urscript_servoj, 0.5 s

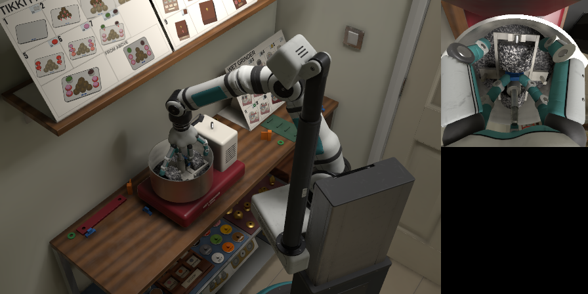R joints -44 21 104 -3 57 -108, 438 351 1039, 2 -5 -100, -90 43 -4, 122, tips 0 -74 147, 70 -23 147, 10 11 149, -69 95 129, -14 -6 149. Torso joints 701. Base. Camera -821 722 2286, 68 -28 -68, -37 -93 0
servoj([-0.7702, 0.3583, 1.8079, -0.0600, 0.9903, -1.8922])
rq_move(59)
set_thumb([0.000, -0.074, 0.147])
set_index([0.070, -0.023, 0.147])
set_middle([0.010, 0.011, 0.149])
set_ring([-0.069, 0.095, 0.129])
set_little([-0.014, -0.006, 0.149])
set_torso([0.701])
set_base([0.000, 0.000, 0.0000])

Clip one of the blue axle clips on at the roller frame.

servoj([-0.7709, 0.3738, 1.8189, -0.0611, 0.9634, -1.8897])
rq_move(83)
set_thumb([0.000, -0.073, 0.147])
set_middle([0.002, 0.004, 0.144])
set_little([-0.004, 0.000, 0.144])
